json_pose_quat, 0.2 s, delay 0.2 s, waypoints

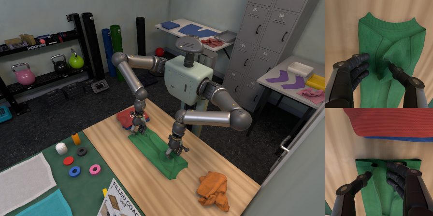R 480 -54 836, 15 0 -99, -99 5 -14, 34, tips 0 -27 145, 23 25 147, 0 25 147, -23 25 147. L 447 243 844, 13 -2 -99, 99 -3 13, 45, tips 0 32 145, 23 -30 147, 0 -30 146, -23 -31 147. Base. Camera 994 647 1824, -55 -51 -66, -70 71 3
{"right": {"position": [0.480, -0.054, 0.836], "rotation": [0.054, -0.689, 0.721, -0.049], "gripper": 0.034, "thumb": [0.000, -0.027, 0.145], "index": [0.023, 0.025, 0.147], "middle": [0.000, 0.025, 0.147], "ring": [-0.023, 0.025, 0.147]}, "left": {"position": [0.447, 0.243, 0.844], "rotation": [0.052, 0.718, 0.693, 0.042], "gripper": 0.045, "thumb": [0.000, 0.032, 0.145], "index": [0.023, -0.030, 0.147], "middle": [0.000, -0.030, 0.146], "ring": [-0.023, -0.031, 0.147]}, "base": [0.000, 0.000, 0.000]}

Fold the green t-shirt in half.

{"right": {"position": [0.472, -0.054, 0.837], "rotation": [0.030, -0.690, 0.722, -0.028], "gripper": 0.035, "middle": [0.000, 0.026, 0.147], "ring": [-0.023, 0.026, 0.147]}, "left": {"position": [0.434, 0.244, 0.844], "rotation": [0.030, 0.719, 0.694, 0.021], "thumb": [0.000, 0.033, 0.145]}}
